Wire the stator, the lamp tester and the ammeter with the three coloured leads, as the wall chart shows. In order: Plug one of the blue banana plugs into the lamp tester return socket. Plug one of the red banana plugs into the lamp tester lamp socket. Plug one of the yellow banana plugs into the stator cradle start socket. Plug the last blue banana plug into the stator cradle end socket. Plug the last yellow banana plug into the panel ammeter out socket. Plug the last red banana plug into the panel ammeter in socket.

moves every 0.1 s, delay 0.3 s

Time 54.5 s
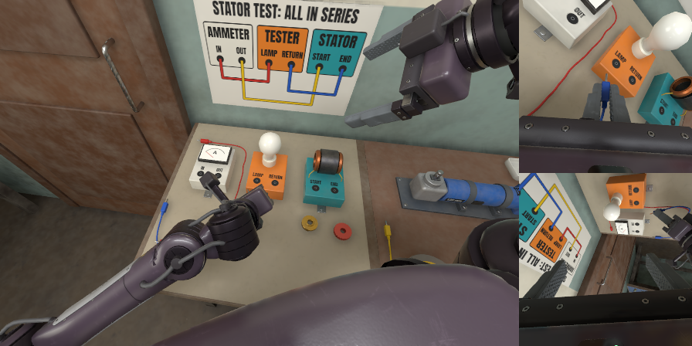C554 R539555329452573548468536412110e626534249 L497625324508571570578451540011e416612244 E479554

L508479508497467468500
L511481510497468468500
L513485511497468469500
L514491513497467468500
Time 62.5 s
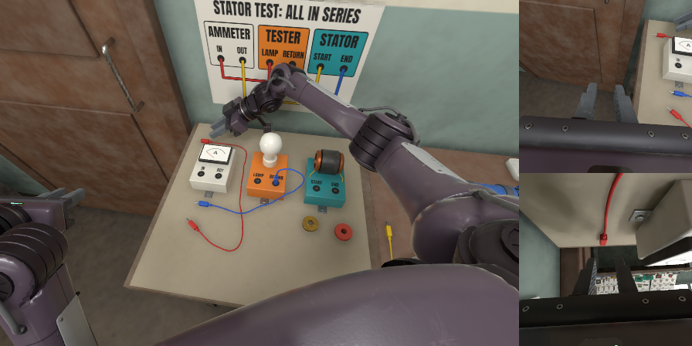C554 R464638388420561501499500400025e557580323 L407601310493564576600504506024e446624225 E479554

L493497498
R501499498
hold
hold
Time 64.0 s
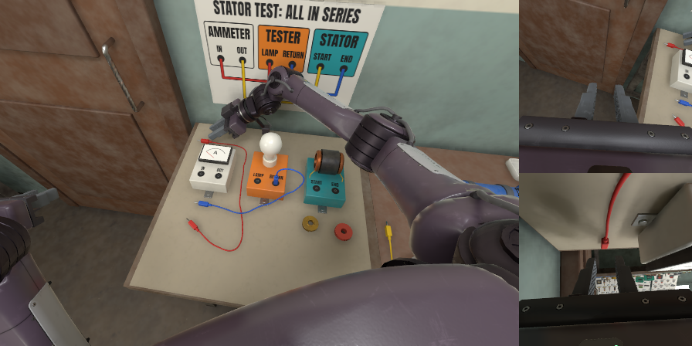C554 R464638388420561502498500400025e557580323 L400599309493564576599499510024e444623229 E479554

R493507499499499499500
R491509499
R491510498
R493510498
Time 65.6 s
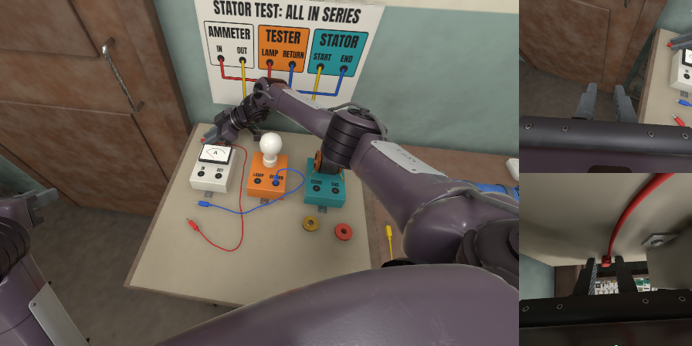C554 R457647389421561500499499400025e544578324 L400599309493564576599499510024e444623229 E479554

hold
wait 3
R502499496
hold
hold
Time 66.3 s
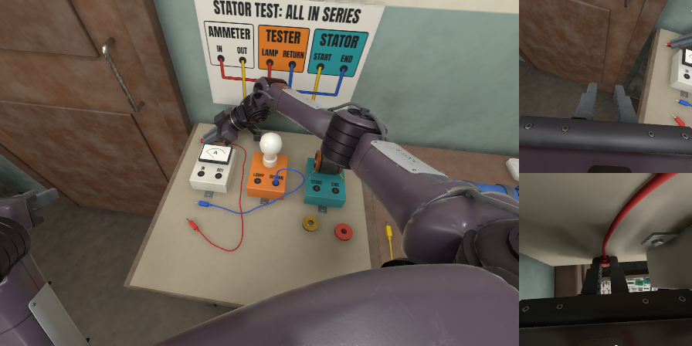C554 R457647389421561500499499400011e544578324 L400599309493564576599499510024e444623229 E479554

hold
R501494497
R501488497
R503479498501500500500
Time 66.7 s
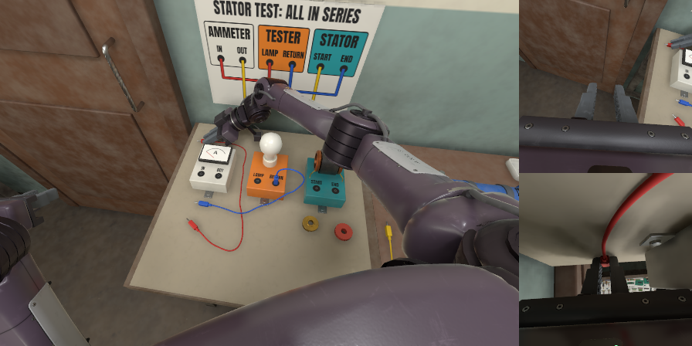C554 R458647388421561500499499400011e545579324 L400599309493564576599499510024e444623229 E479554

R504472497
R507467495504499500500
R509464494507498499500
R511465494510498499500
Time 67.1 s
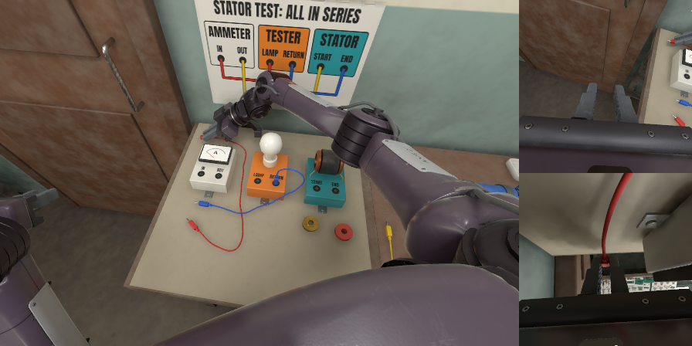C554 R458639388421562501499500400011e552578324 L400599309493564576599499510024e444623229 E479554

R511466494513497498500
R512468492517496496500
R513468491520496495500
R516468489521495493500
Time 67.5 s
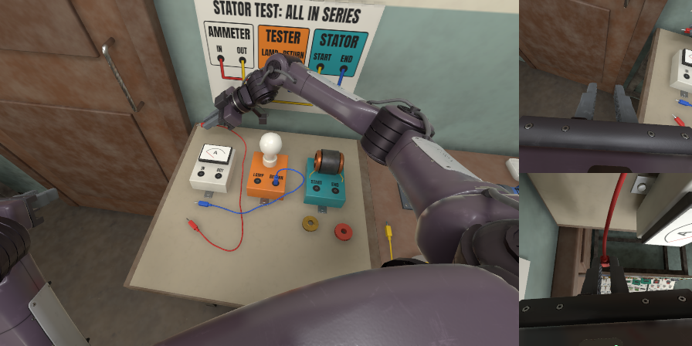C554 R463624386423563508502516401011e566576324 L400599309493564576599499510024e444623229 E479554

R517466487522495491500e525489495
R519466484523494489500
R520466480524493487500
R520466475524492485500
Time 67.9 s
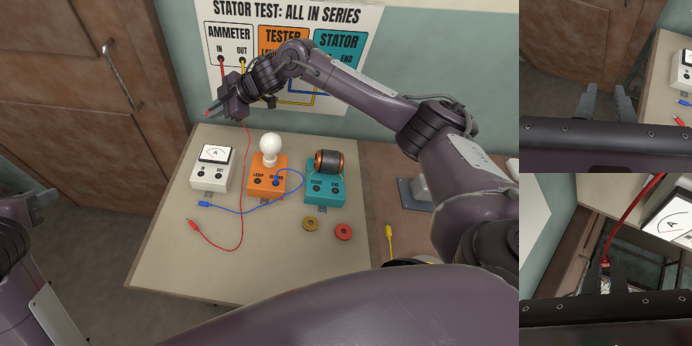C554 R469611382427565522511542410011e577573322 L400599309493564576599499510024e444623229 E479554

R521468471523491482500
R521471467521491480500
R519476463519492480500
R515483465516492481500e495477505
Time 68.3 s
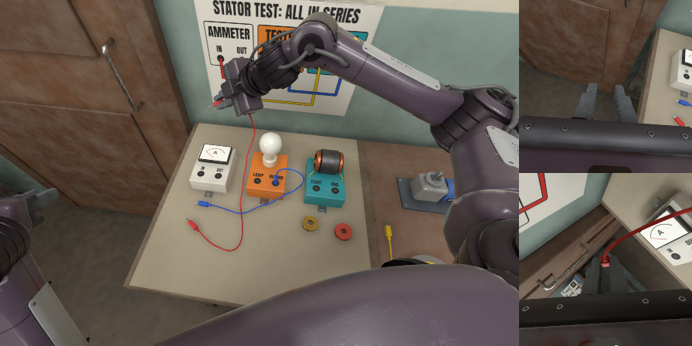C554 R478596373438568539532567433011e587566320 L400599309493564576599499510024e444623229 E479554

R511490468512493483500e492471506
R509495471509494485500e490473507
R507498474507495486500e487476506
R506501476506495487500e484473506
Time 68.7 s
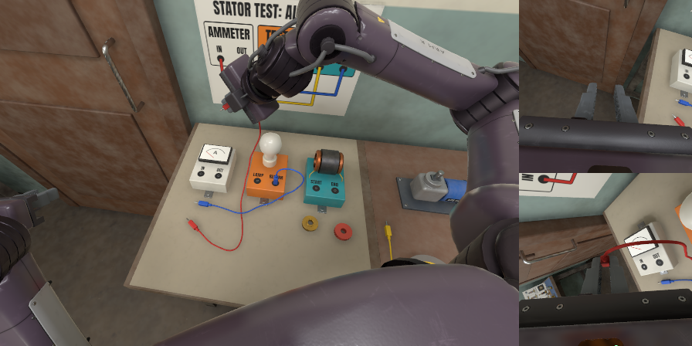C554 R486587357454572553561568460011e589553321 L400600310493564576599499510024e444623230 E479554

R505503475506495487500e485465504
R505506474506495487500e482456501
R507509474505494486500e477454497
R509518474505493482500e470457498
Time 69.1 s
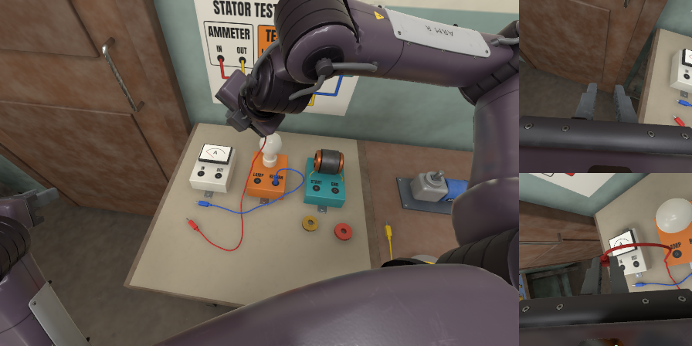C554 R489587346464574557577558473011e584540323 L400599309493564576599499510024e444623229 E479554

R511527477506491479500e461462498
R514536487505490477500e458470497
R516544497503489475500e457479497
R517548507501490478500e461486497
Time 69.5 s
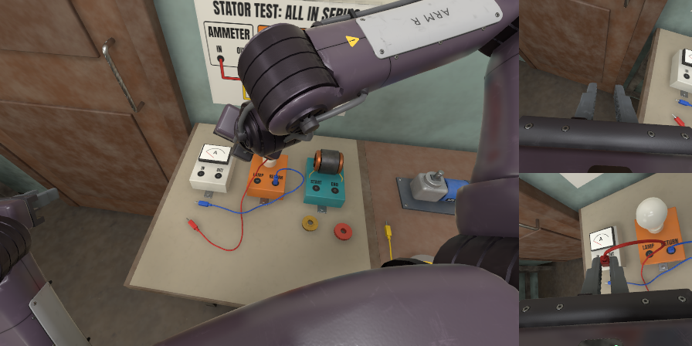C554 R492594336476576560590541485011e575524322 L400599310493564576599499510024e444624230 E479554

R516547513500492483500e471499501
R512542513500494489500e481513507
R507536510500497495500e489521510
R503525506e496520509
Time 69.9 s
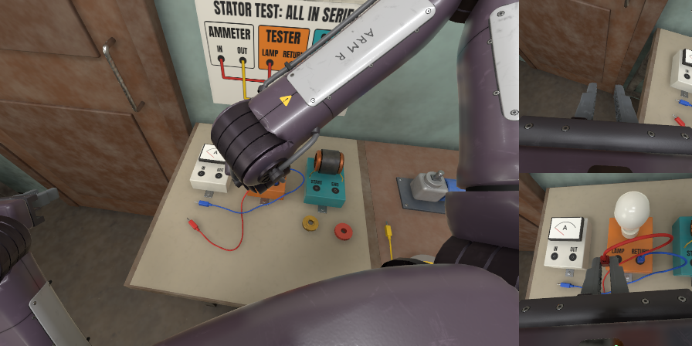C554 R499613337493578562600508501011e557514321 L400599310493564576599499510024e444624230 E479554

R502516502e501517507
R501507500500500500500e502511504
hold
hold
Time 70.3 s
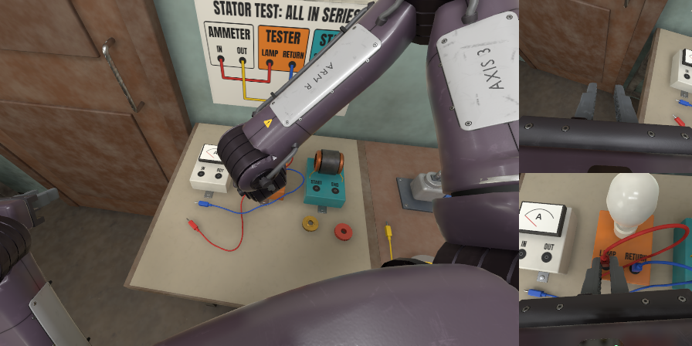C554 R502628341497579561600500505011e551521324 L400600309493564576599499510024e444623229 E479554

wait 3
R500499500
R499499501
hold
hold
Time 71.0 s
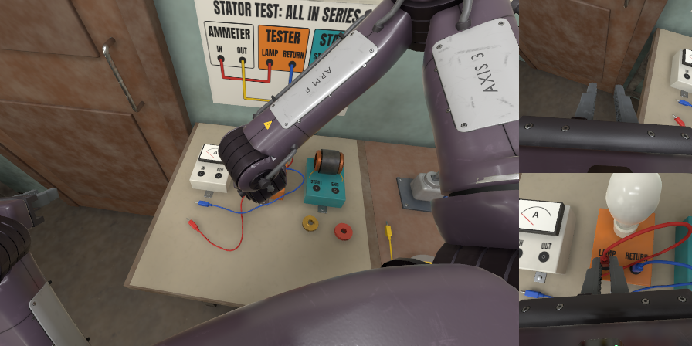C554 R502629342497579561600500505011e551523325 L400599309493564576599499510024e444623230 E479554

hold
R501501498
R501503498500500499500
R500504498
R500504498
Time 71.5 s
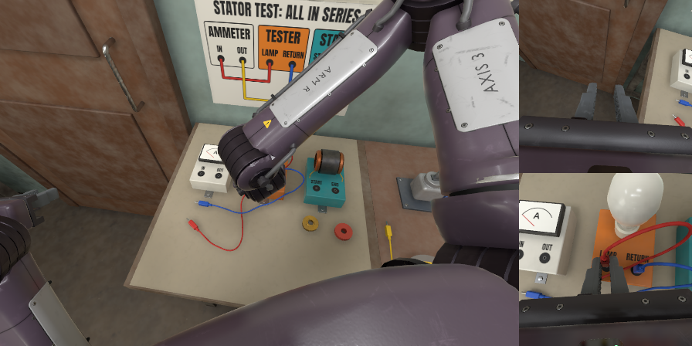C554 R501629342497579561600500505011e551523325 L400599309493564576599499510024e444623230 E479554

R501505498
R501505499
R501506498
R501507498
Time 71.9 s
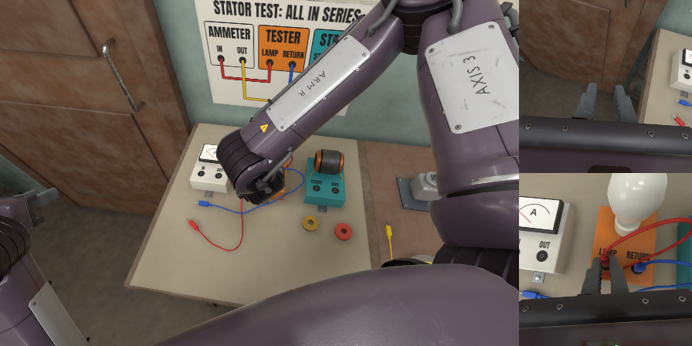C554 R501631342497579561600499505011e550524325 L400599309493564576599499510024e444623230 E479554

R501508498
R501507498
R501509498
R501510498
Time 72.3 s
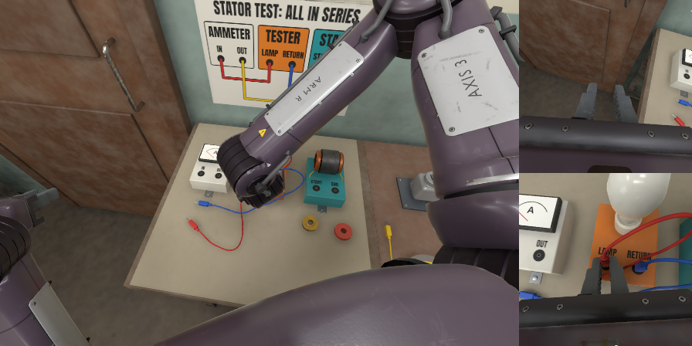C554 R501633342497578562600499505011e548526326 L400599310493564576599499510024e444624230 E479554

R501509498
hold
R501506498
R501503498
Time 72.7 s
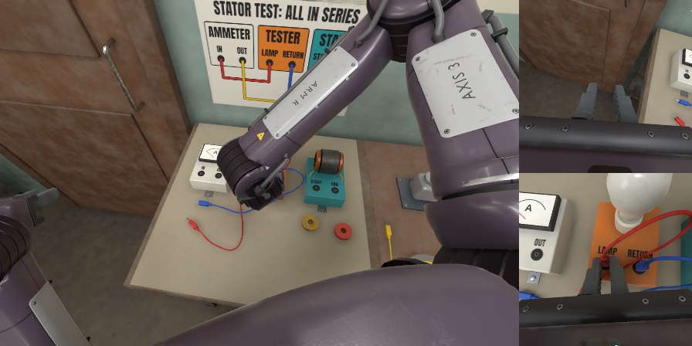C554 R501634342497578563600499505011e547527327 L400599310493564576599499510024e444623230 E479554

R501502498
hold
hold
hold
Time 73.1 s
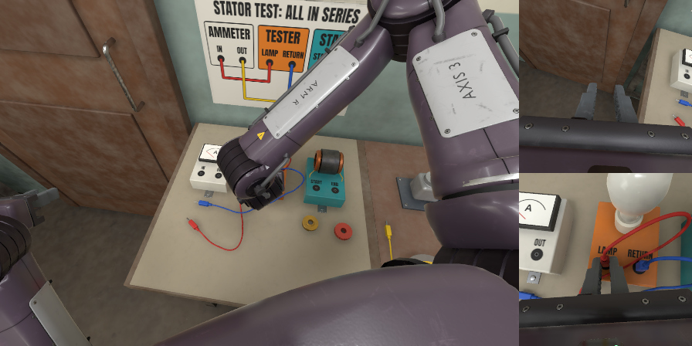C554 R501634342497578562600499505011e547527326 L400599310493564576599499510024e444623230 E479554

hold
R500499499500500500500
hold
hold
hold
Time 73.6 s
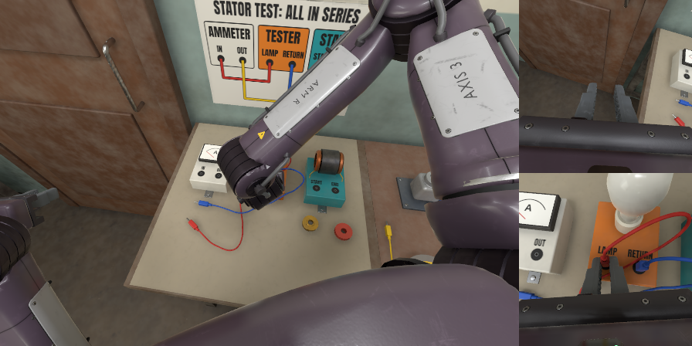C554 R501634342497578562600499505011e548527326 L400599310493564576599499510024e444623230 E479554

R501499499500500500513
hold
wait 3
R500500499
R500500499
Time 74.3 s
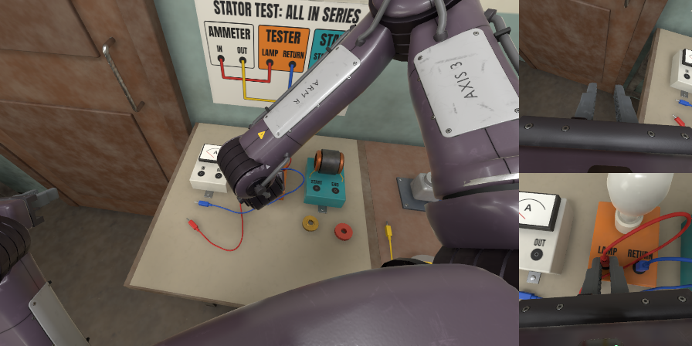C554 R501634342497579562600499505016e548527326 L400599309493564576599499510024e444623229 E479554

hold
hold
R501496495
R501490491499500500500
R501479486
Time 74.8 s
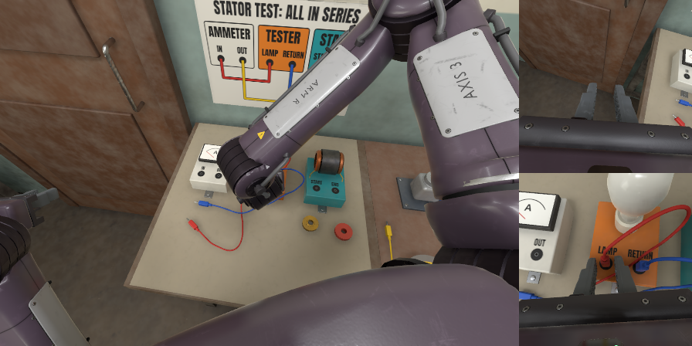C554 R501634342498579562600499505024e548527326 L400599309493564576599499510024e444623229 E479554

R502468484
R503457490e510463484
R504450499e520457478
R504453508e531470482
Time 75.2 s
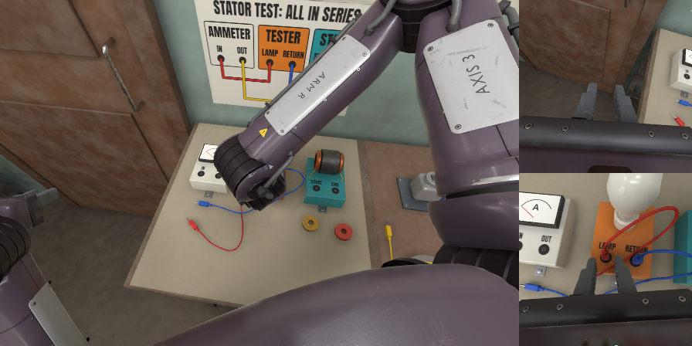C554 R501627337497579561600499505024e548524325 L400599309493564576599499510024e444623229 E479554

R505463514e532484488
R504475515
R502486510
R500494504
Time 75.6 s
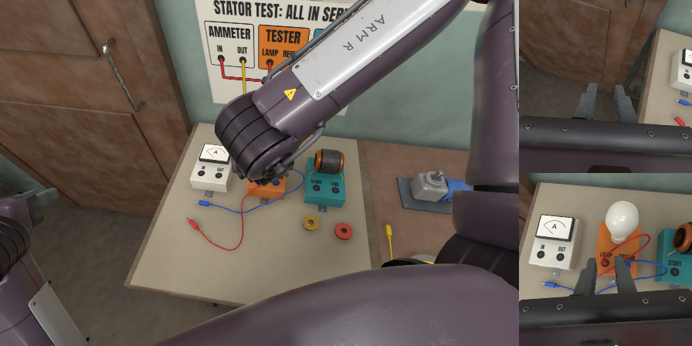C554 R503605340497579561600499505024e561507316 L400599310493564576599499510024e444623230 E479554

R500498500
hold
hold
B499500499
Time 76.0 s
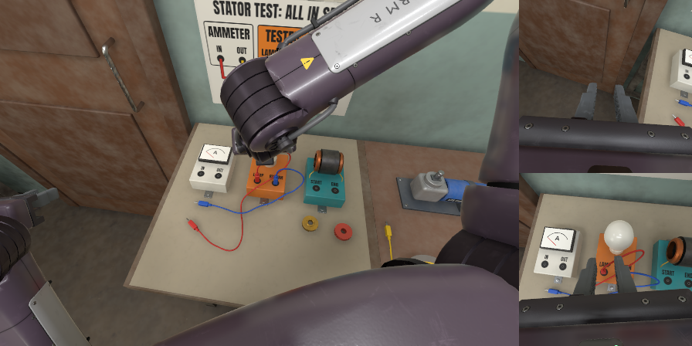C554 R504602342498579561600499505024e564506315 L400599310493564576599499510024e444623230 E479554

B492500493
B478500482
B464500470
B453501461
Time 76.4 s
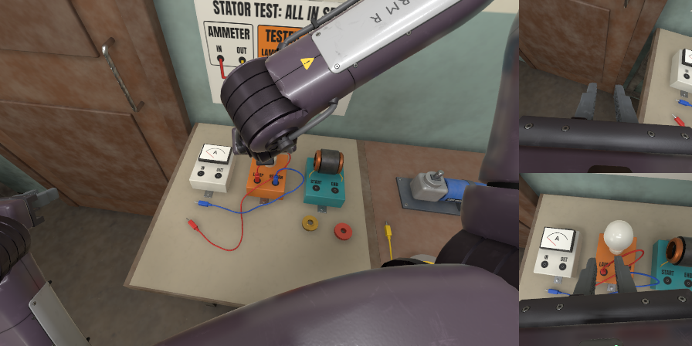C554 R504602342498579561600499505024e565506314 L400600309493564576599499510024e444623229 E479554

B446501455
B444501453
B447502456
B456502463
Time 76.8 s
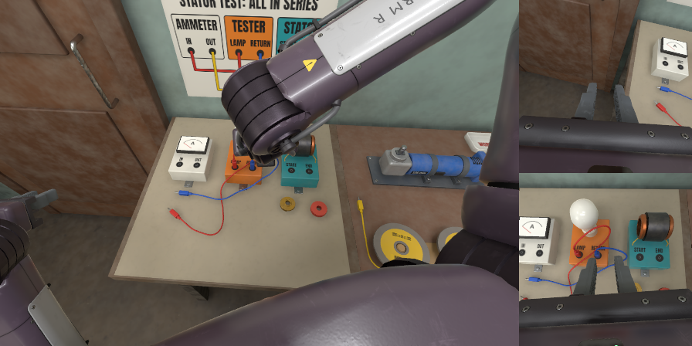C554 R504602341497579561600499505024e564506314 L401599308493564576599499510024e444624228 E479554

B468501472
L497501502500500500500 B482500484
hold
hold
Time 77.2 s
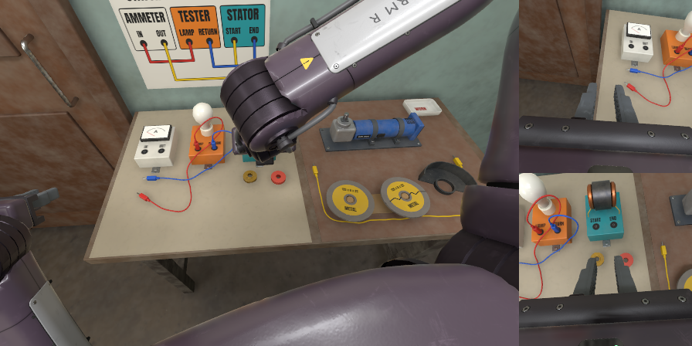C554 R503602343497579561600499505024e561506319 L400599310492564576599499510024e442624232 E479554

hold
hold
R502497495
hold
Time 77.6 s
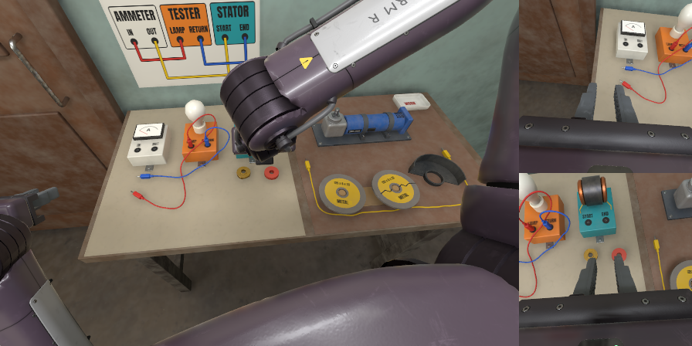C554 R504602343498579561600499505024e564506314 L400600310493564576599499510024e444623229 E479554

hold
hold
hold
hold
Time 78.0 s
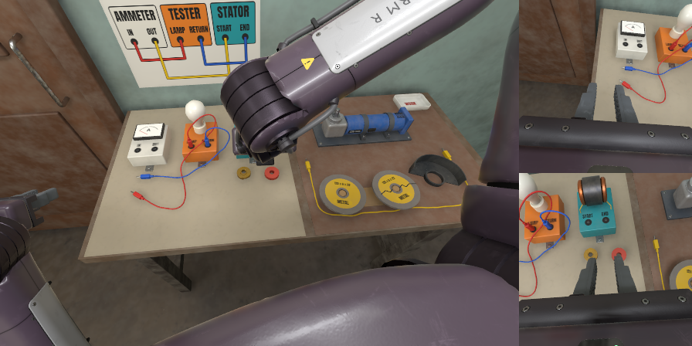C554 R504602343498579561600499505024e564506315 L400599310492564576599500510024e444624230 E479554

R505500502
R510500507500501501500
R517502515500502502500
R524504521500504503500
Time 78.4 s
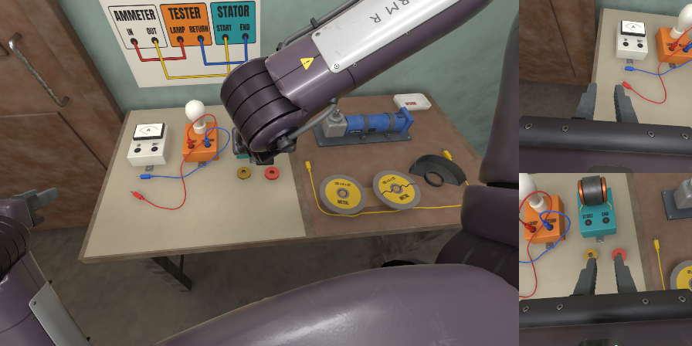C554 R504602343498579561600499505024e565506315 L400599310492564576599499510024e444623230 E479554

R532506524501509507500
R537506523501513510500
R538506519501516513500
R536506516501518515500e551536486
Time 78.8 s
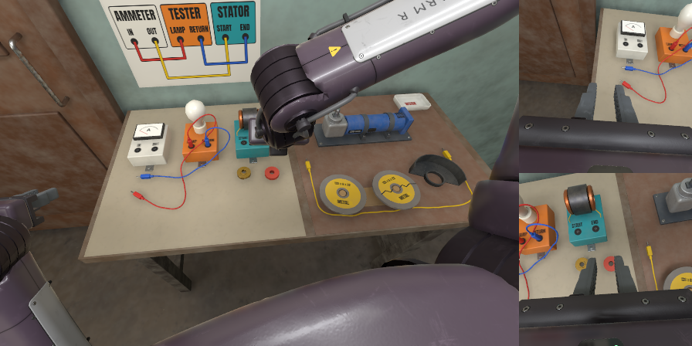C554 R514604352498579561600505497024e579512314 L400599310493564576599499510024e444623230 E479554

R535506513501519516500e550545483
R535506512501520516500e545546478
R534505511500520516500e539544473
R534505509500519516500e533539469
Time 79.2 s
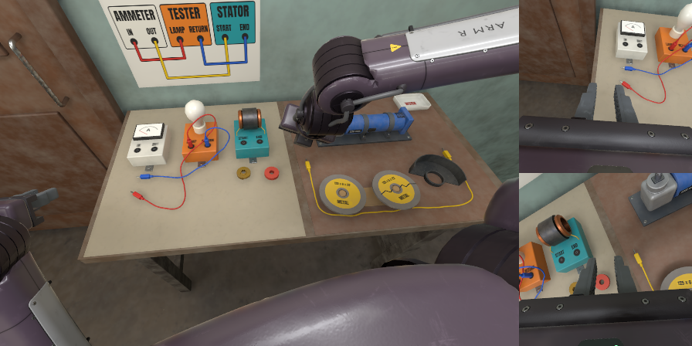C554 R529607359497578563594524475024e596522310 L400599310492564576599499510024e444623230 E479554

R534505508501518515500
R533505506501518516500
R533505505501518516500
R534506505501519516500
